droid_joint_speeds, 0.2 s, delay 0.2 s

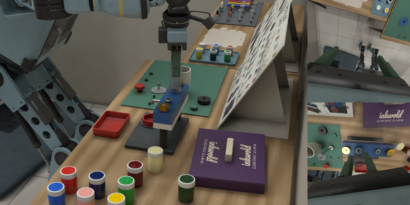R joints 130 55 -97 73 -84 94 2, 581 -441 183, 1 0 -100, 27 -96 0, 31. L joints 152 54 -83 119 126 -109 73, 353 238 357, 0 0 -100, 0 -100 0, 110. Torso joints 392. Camera 849 -1649 703, -23 86 -45, 96 26 1

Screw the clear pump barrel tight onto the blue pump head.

[0.08, 0.03, -0.07, 0.05, 0.04, -0.05, 2.04, 0.77, 0.05, 0.00, -0.01, -0.01, 0.02, -0.01, 0.00, 0.00, -0.008]
